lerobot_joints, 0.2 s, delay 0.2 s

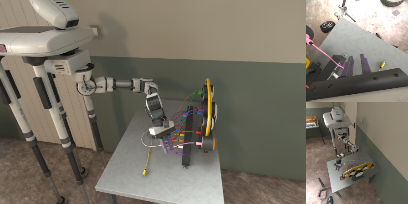R joints -35 79 81 111 -67 -76 -31, 759 -235 898, 36 -35 -87, -69 -72 0, 22. Torso joints 603. Base. Camera 843 -855 1517, -20 84 -50, 98 22 -3
{"j1.pos": -34.6, "j2.pos": 79.0, "j3.pos": 81.0, "j4.pos": 110.9, "j5.pos": -67.4, "j6.pos": -76.4, "j7.pos": -31.0, "grip.pos": 20, "t1.pos": 603.0, "forward.pos": 0.0, "left.pos": 0.0, "turn_left.pos": 0.0}

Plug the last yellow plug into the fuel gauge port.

{"j1.pos": -37.8, "j2.pos": 75.5, "j3.pos": 85.0, "j4.pos": 115.0, "j5.pos": -71.2, "j6.pos": -71.4, "j7.pos": -14.7, "grip.pos": 20, "t1.pos": 605.0, "forward.pos": 0.0, "left.pos": 0.0, "turn_left.pos": 0.0}
